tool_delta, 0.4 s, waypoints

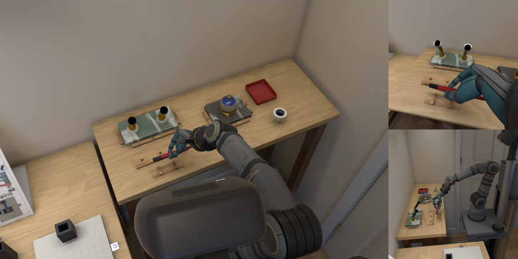R -83 872 570, -57 78 -26, -19 18 96, 3, tips 13 28 105, 13 49 105, 6 37 57. Base. Camera 941, -1 80 60, 100 2 0

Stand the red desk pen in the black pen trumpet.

R529521454467462526498t500504499i501495498m500500500 B500500500
